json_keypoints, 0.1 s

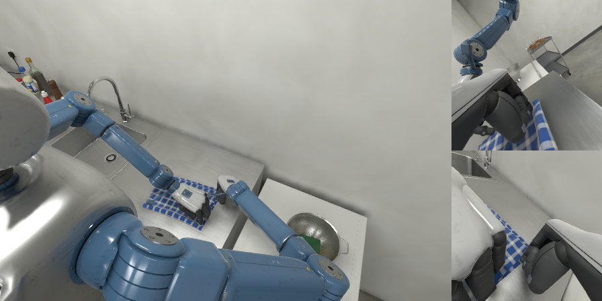R 620 -123 78, -7 20 -98, 87 50 4, 0, tips 30 62 114, 25 66 176, 9 62 106, -14 57 94, -31 55 85. L 465 -108 83, -1 -34 -94, 0 94 -34, 0, tips 30 -63 114, 24 -69 177, 9 -62 105, -15 -58 94, -31 -55 85. Camera -10 -437 1149, 63 29 -72, 45 -89 3
{"right": {"points": [629.0, -146.9, 195.6, 611.5, -127.7, 78.0, 628.8, -117.8, 78.8], "thumb": [30.0, 62.4, 114.0], "index": [24.9, 65.6, 175.5], "middle": [8.9, 61.6, 105.6], "ring": [-14.0, 56.8, 94.1], "little": [-31.4, 54.9, 85.2]}, "left": {"points": [465.8, -66.6, 195.5, 465.0, -98.6, 79.4, 465.1, -117.4, 86.3], "thumb": [30.0, -62.7, 114.0], "index": [24.3, -68.7, 177.1], "middle": [8.6, -61.7, 105.3], "ring": [-14.6, -57.5, 94.4], "little": [-31.2, -54.9, 84.6]}}

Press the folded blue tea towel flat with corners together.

{"right": {"points": [629.0, -147.5, 193.6, 611.7, -128.6, 76.0, 629.0, -118.6, 76.7], "thumb": [29.6, 63.0, 113.9], "index": [24.0, 70.2, 177.2], "middle": [8.8, 61.3, 106.3], "ring": [-14.2, 56.5, 94.5], "little": [-31.5, 55.0, 85.2]}, "left": {"points": [465.6, -66.9, 195.4, 464.8, -98.5, 79.2, 464.9, -117.8, 86.3], "thumb": [30.6, -62.6, 114.3], "index": [24.2, -68.4, 177.3], "ring": [-14.6, -57.6, 94.3], "little": [-31.0, -54.9, 84.5]}}
